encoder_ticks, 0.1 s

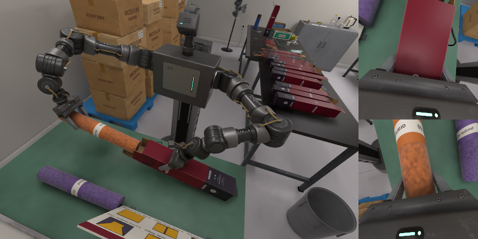R joints 118 48 -120 88 -67 38 -139, 551 -339 188, -3 40 -92, 100 6 -1, 68. L joints 93 41 -100 109 -42 11 -104, 520 101 107, 5 -66 -75, -100 -8 0, 85. Torso joints 665. Base. Camera 934 274 786, -70 -22 -68, -37 92 9
3396,2591,687,3051,1284,2484,465,68,3104,2513,908,3288,1574,2172,863,85,665,0,0,2048

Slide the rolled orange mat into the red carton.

3367,2580,728,3098,1314,2457,534,58,3105,2513,907,3289,1573,2171,864,75,665,0,0,2048
